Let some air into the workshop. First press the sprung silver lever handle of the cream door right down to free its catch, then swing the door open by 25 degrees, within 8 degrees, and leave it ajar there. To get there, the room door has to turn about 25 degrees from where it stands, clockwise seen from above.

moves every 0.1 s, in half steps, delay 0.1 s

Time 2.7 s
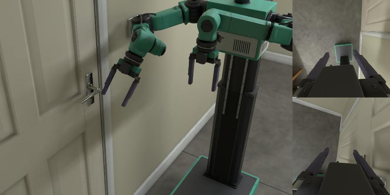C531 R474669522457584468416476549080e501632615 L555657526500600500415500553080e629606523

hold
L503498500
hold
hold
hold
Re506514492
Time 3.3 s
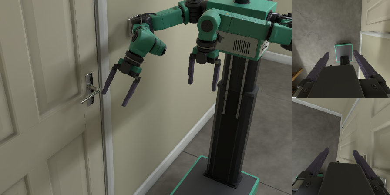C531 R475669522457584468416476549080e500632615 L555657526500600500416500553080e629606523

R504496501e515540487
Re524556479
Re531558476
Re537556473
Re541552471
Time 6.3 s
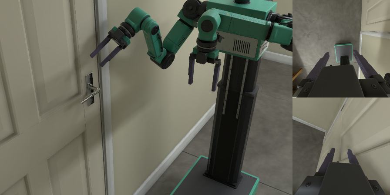C531 R456646555432555451426454550042e524670621 L555657526500600500415500553080e629606523

hold
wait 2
R503500502 L502502501
R503512502e500512497 L502512501e497514500
R502526501e500528497 L503528502e497530500
R502538501e500538497 L504540501e500540500
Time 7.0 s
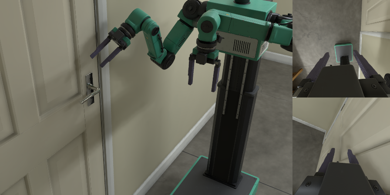C531 R456648555432555451427454550042e524672621 L555658526500600500415500553080e629608523

R502548501e503544502 L503548500e498546499
R503548500e503544502 L502548501e498546499
R503544500e502542501 L502544501e498544499
R503540502e498540499 L503540502e497542500
R503540502e498540499 L503540502e499542502
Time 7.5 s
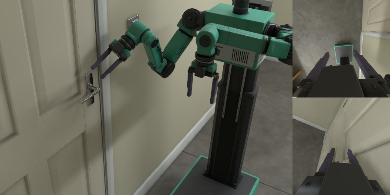C531 R456662554432555451427454550042e525686622 L555672526500600500416500553080e629622523

R502536501e497538498 L502538501e497542500
R502536501e498538496 L503536500e497540500
R503538502e500540497 L503538500e500542500
R503538502e498540499 L502538501e499542502
R502530501e494536495 L503532502e497538500
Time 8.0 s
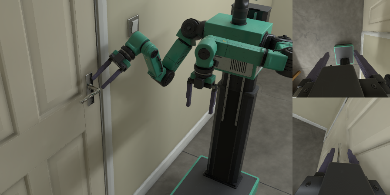C531 R456672555432555451427454550042e525695622 L555682526500600500415500553080e629631523

R502516501e492524491 L503518502e499526502
hold
R504498501
hold
hold
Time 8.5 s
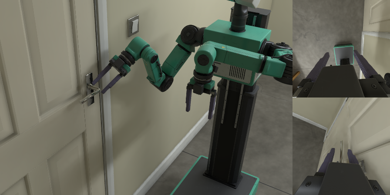C531 R456676555432555451427454550042e524700621 L555686526500600500415500553080e629636523

hold
R477518487
R452534470500502500500
R438544462
R438546462
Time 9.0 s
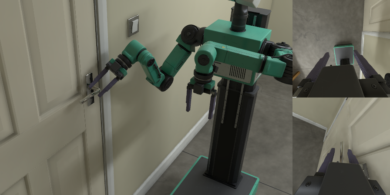C531 R451680551432555452427454550042e523700620 L555686526500600500416500553080e629636523

R452536470500500500500
R469522481
R486510489
R495504496
R500500500
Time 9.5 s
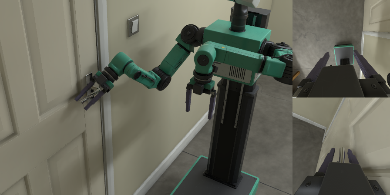C531 R439689544432556452427454550042e521697618 L555687526500600500415500553080e629636523

hold
R502498501500500500460
R502498501500500500460
R503498500500500500460
R503498500500500500469
hold
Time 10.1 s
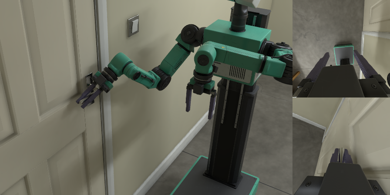C531 R439689544432556452427454551016e521697617 L555687526500600500415500553080e629636523

hold
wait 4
R502512504509500495500
R499524507520500488500
R501536511529500482500
R505540514533500478500
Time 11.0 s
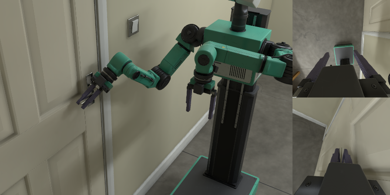C531 R439691544434561456425454548016e519695616 L555686526500600500415500553080e629636523

R509542515534500476500
R510542516534500476500
R512542520534500476500 L502498501
R514540521534500476500
R516540525534498476500
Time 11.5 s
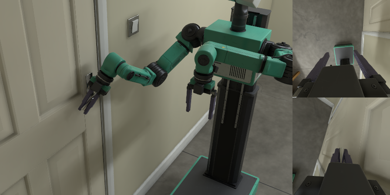C531 R441701548448583480416456533016e514685608 L555687526500600500416500553080e629636523

R517538526534498476500
R518538529534498476500
R519534530531500476500
R516524522521500483500
hold
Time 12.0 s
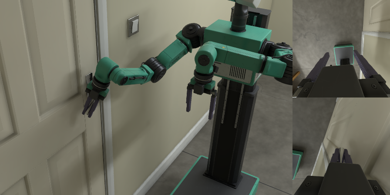C531 R444707552462593503410463523016e513677602 L555687526500600500415500553080e629636523

hold
hold
R515514507503500492500 L510498503
R526514500 L523498500
R537512486499504494500 L541498494
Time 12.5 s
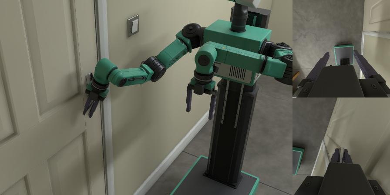C531 R444707552463593506410463523016e513676601 L555687526500600500416500554080e630636523

R545510475494506498500 L556498490
R551502458488508503500 L568498487
R553496445483510509500 L574498487
R553490435477510513500 L577498486
R554488431475508516500 L575500485
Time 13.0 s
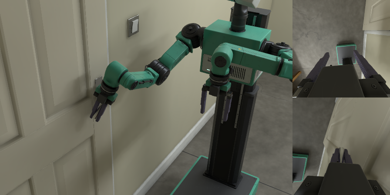C531 R454706543459591502414461534016e518679597 L570686523500600500415500553080e645638522

R550486430472508519500 L568500487
R548486429472508519500 L559498490
R546484432474508520500 L543498493
R544484431476508521500 L527500495
R543482429476506521500 L512500497
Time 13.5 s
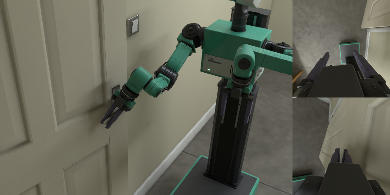C531 R466699523441580487428455553016e527683592 L587686520499600500416500554080e661640524

R541480428474506523500
R538480428476508524500
R538480428479506524500
R533480435480506525500
R529482444483504522500
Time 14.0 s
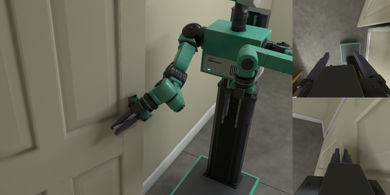C531 R476692505423560480446453570016e536679585 L589686520500600500415500553080e662641524

R521486460486502517500
R514492473491500511500 L499498504
R508496486495500506500
R504496495496500505526
hold
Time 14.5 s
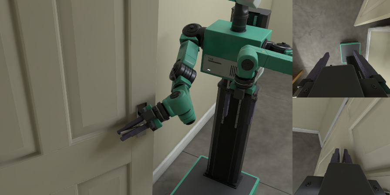C531 R482689494414547478455453576016e543671579 L589687519500600500416500554080e662641524

hold
hold
R500498503
hold
hold
hold
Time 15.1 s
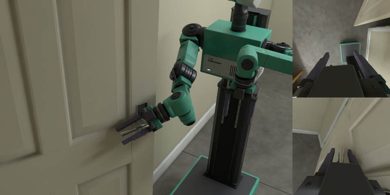C531 R482689493414545477456454577042e543671579 L589687519500600500415500553080e662641524

hold
hold
R498498506 L499498504
hold
R498500506
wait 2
R514478495497496500500
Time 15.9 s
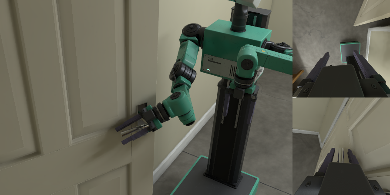C531 R482689494414546477456454577042e543671579 L589686520500600500415500553080e662641524

R529456482494492501515
R542440472492490504500
R552434467491486505538 L500498503
R554434466489484507500
R550444468488486506500
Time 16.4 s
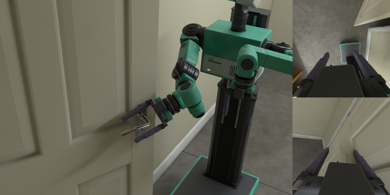C531 R492676486415541467450457575080e545669577 L589686520500600500416500553080e662641524

R529466482493492502500
R508488496
hold
hold
hold
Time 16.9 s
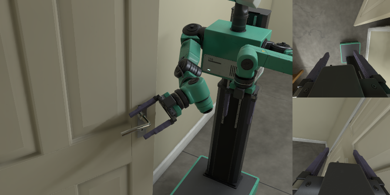C531 R497670482416539461447459574080e548666576 L589686520500600500415500553080e662641524

hold
hold
hold
hold
hold
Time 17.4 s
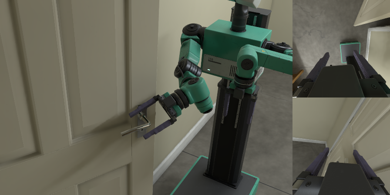C531 R497670482416538461447459574080e548667576 L589686520500600500416500553080e662641524

hold
hold
hold
hold
hold
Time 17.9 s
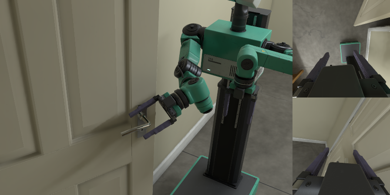C531 R497670482416538461447459574080e548667576 L589686520500600500415500553080e662641524

done
